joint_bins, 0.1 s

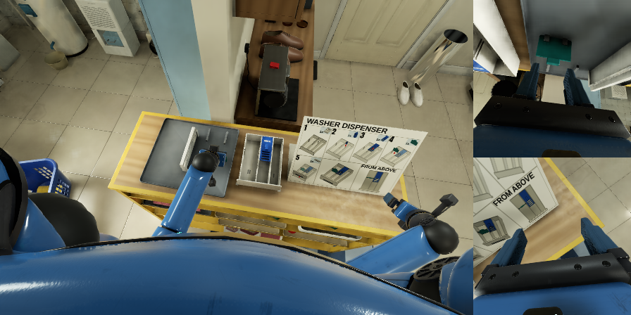R joints 55 -13 121 18 -74 153, 358 -498 190, 56 -28 -78, -46 -89 -2, 94. L joints -11 -9 100 -7 -55 11, 508 152 92, 60 -2 -80, 4 100 0, 44. Torso joints 845. Base. Head 9 63. Camera 93 9 907, 45 7 -89, 15 -99 0

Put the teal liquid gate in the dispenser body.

128 128 128 128 128 128 255 128 128 127 128 129 128 119 128 128 128 128 128 128
